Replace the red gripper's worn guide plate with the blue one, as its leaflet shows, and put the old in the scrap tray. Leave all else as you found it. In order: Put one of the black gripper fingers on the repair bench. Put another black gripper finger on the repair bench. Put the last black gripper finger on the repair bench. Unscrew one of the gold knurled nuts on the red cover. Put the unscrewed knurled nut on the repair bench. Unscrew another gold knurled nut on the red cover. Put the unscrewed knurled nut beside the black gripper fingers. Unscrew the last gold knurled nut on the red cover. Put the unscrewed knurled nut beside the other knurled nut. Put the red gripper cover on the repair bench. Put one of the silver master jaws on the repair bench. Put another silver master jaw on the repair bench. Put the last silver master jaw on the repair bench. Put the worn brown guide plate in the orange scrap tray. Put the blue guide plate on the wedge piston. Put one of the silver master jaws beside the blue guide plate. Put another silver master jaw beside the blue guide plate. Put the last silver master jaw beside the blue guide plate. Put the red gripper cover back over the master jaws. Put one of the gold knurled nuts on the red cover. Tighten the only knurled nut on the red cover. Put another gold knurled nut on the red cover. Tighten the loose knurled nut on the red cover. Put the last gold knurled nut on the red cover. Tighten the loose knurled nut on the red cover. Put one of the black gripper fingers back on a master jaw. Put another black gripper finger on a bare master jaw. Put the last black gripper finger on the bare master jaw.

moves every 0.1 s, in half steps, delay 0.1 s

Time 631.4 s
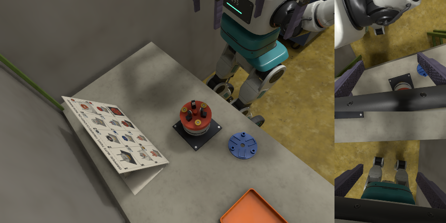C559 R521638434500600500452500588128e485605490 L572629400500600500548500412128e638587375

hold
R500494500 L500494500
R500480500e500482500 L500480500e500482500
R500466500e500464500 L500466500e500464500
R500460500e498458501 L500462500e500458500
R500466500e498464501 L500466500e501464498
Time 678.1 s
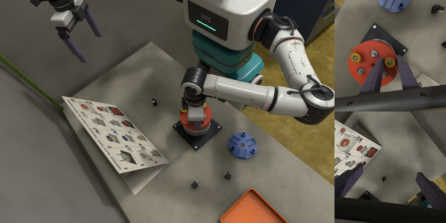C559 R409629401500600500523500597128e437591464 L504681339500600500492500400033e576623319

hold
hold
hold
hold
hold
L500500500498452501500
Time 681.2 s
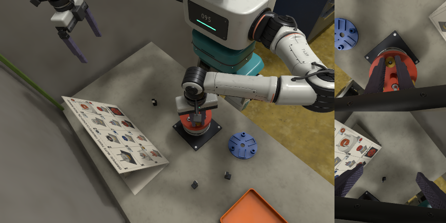C559 R409629402500600500523500597128e437590465 L504681339500600501403500476023e577612321

L500500500499392498500
L500500500499398498515
L500500500499438498510e499490502
L499500498500480500500
hold
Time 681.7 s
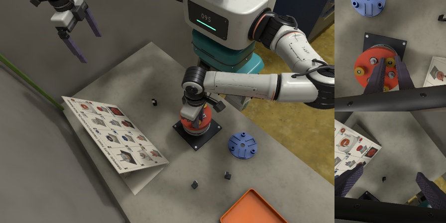C559 R409629401500600500523500597128e437590465 L504681339500600500449500414024e577609322

L502500499499500498500
hold
L500500500500508500500
L500500500500546500500
L500500500500588500500
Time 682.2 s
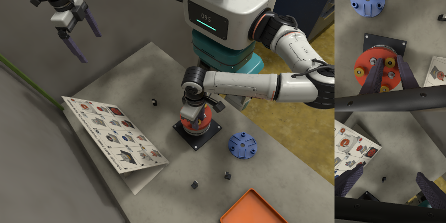C559 R409629401500600500523500597128e437590465 L504681339500600500444500417033e577609322

L500500500500606500500e499508498
L500500500500608500500
L498500501500608500500
L500500500500608500500
L500500500500608500500e501506498
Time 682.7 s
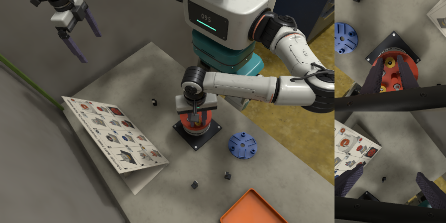C559 R409629401500600500523500597128e437590465 L504681339500600500400500503033e577612321

L500500500500608500500
L500500500500608500500
L500500500502608499500
L500500500502608499500e501508498
L500500500501608502500
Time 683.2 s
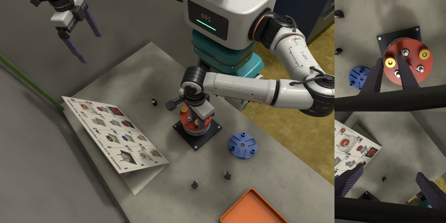C559 R409629401500600500523500597128e437590465 L504681339501600500444500583033e576615320

L501500502501608502500
L500502500500608500500
L499500498500608500500e498502501
L500500500500608500500
L500500500500608500500
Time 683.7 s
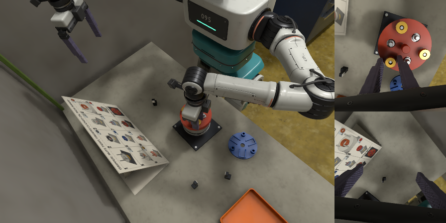C559 R408629401500600500523500597128e437590465 L504681339500600500552500585033e576617320

L500500500500608500500
L500500500500606500500
L500500500500608500500e496506499
L500500500500608500500
L500500500500608500500
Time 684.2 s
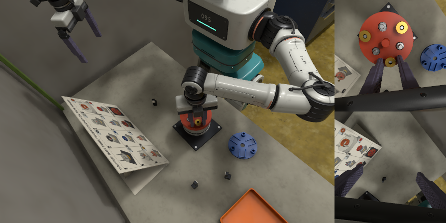C559 R409629401500600500523500597128e437590465 L504681339500600500600500498033e576620319

L500502500500608500500e498500501
L500500500500608500500
L500498500500608500500
L500500500500608500500
L500502500500608500500
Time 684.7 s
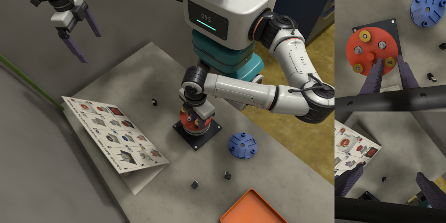C559 R409629402500600500523500597128e437590465 L504681339500600500549500413033e576621319

L500500500500600500500
L500500500500562500500e498498501
hold
hold
L500500500500500500467
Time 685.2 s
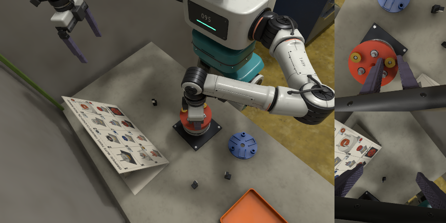C559 R409629401500600500523500597128e437590465 L504681339500600500493500400033e576623319

hold
hold
hold
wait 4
L500500500498454501500
L500498500498408501500
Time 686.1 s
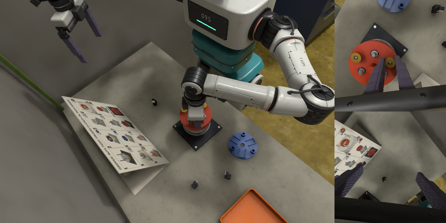C559 R409629402500600500523500597128e437590465 L504681339500600501492501400023e576623319

L500498500500392500500
L500498500500392500500e501488502
L500498500499392498500
L500498500499392498500
L500498500500392500500
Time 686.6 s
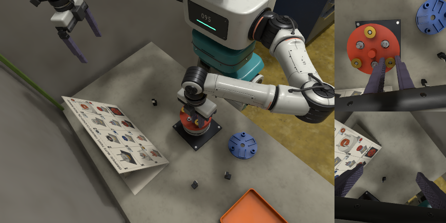C559 R409629401500600500523500597128e437590465 L504681339500600500578500438023e576621319

L500498500500392500500e501490502
L500498500500392500500
L500498500500392500500
L500496500499392498500e499488502
L500496500499392498500
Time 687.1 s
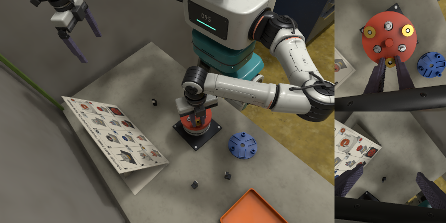C559 R409629401500600500523500597128e437590465 L504681339500600500593500536023e576619319

L500496500500392500500
L500496500500392500500e503484503
L500496500500392500500
L500496500500392500500
L500496500500390500500
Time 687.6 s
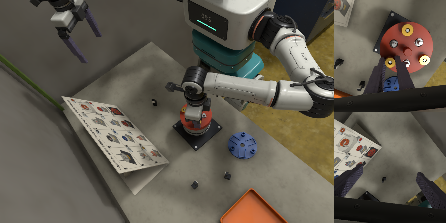C559 R409629401500600500523500597128e437590465 L504681339500600500516500599023e577616320

L500496500500390500500
L500496500500392500500e499484504
L500496500500392500500
L500494500500392500500
L500494500499392498500
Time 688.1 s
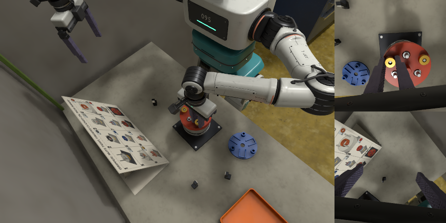C559 R409629401500600500523500597128e437590465 L504681339500600500423500564023e577614320

L500494500499392498500
L500494500500392500500e502480506
L500498500500392500500
L500500500499392498500
L502500499499392498500
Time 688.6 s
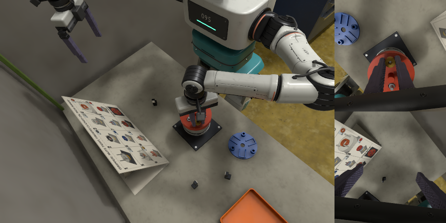C559 R409629402500600500523500597128e437590465 L504680339499600500406500465023e577610321

L502500499500400500500
L500500500500438500500
hold
hold
hold
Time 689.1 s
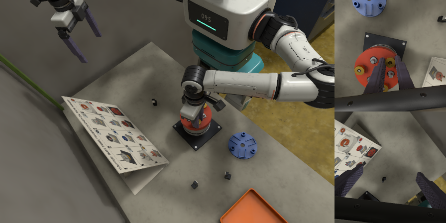C559 R409629401500600500523500597128e437590465 L504680339500600500450500414023e577608322

L500488500
L499474502500504500500
L484468509500528500500
L465468518500556500500e463484508
L446484529500576500500e441484512
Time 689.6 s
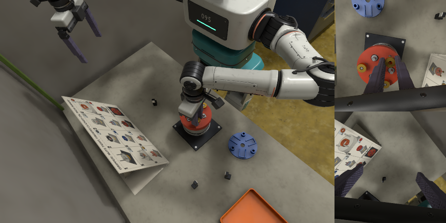C559 R409629401500600500523500597128e437590465 L503676339500600500446500416023e575607322

L431502535501586502500
L427516538500590500500
L427522538501592502500
L429528538501592502500
L431532535501592502500
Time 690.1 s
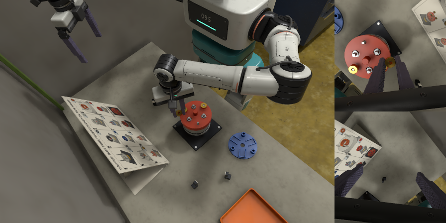C559 R408629401500600500523500597128e437590465 L484676349501600500401501487023e555607326

L433536535501592502500
L435542534501592502500
L436546532501592504500
L440548531501592504500
L443554528499592502500
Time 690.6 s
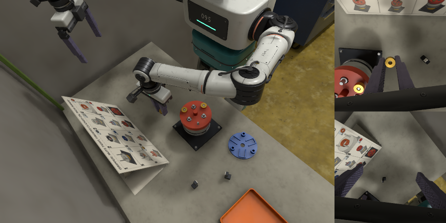C559 R409629401500600500523500597128e437590465 L466687359501600501427500569023e536616332

L447560527499592502500
L454566523501592502500e460540529
L463570518501590502500e466536528
L476570511501580502500
L487562506501566502500
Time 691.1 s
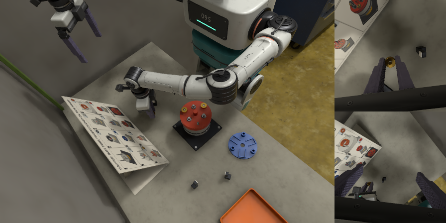C559 R408629401500600500523500597128e437590465 L452704366501600500507500600023e522627341

L494544502501538502500
L498528501
L500514500500502500500
hold
hold
